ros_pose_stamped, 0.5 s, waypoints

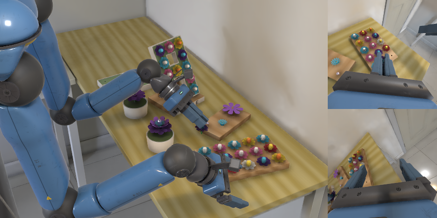R 569 -229 129, 74 18 -65, -11 -92 -38, 94. L 537 36 152, 64 -48 -60, -60 -80 0, 9. Base. Camera 252 -1011 922, 13 82 -55, 98 -17 -2
right_pose: {position: {x: 0.5686, y: -0.2291, z: 0.1294}, orientation: {x: -0.900, y: 0.129, z: -0.387, w: 0.156}}
right_gripper: {position: 0.0940}
left_pose: {position: {x: 0.5373, y: 0.0364, z: 0.1520}, orientation: {x: 0.848, y: -0.284, z: 0.424, w: 0.142}}
left_gripper: {position: 0.0088}
base: {forward: 0.0000, left: 0.0000, turn_left: 0.000}

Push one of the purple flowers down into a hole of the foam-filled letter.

right_pose: {position: {x: 0.5687, y: -0.2292, z: 0.1296}, orientation: {x: -0.900, y: 0.129, z: -0.387, w: 0.155}}
left_pose: {position: {x: 0.5001, y: 0.1545, z: 0.1727}, orientation: {x: 0.861, y: -0.245, z: 0.427, w: 0.128}}
left_gripper: {position: 0.0091}
base: {forward: 0.0002, left: 0.0000, turn_left: 0.000}
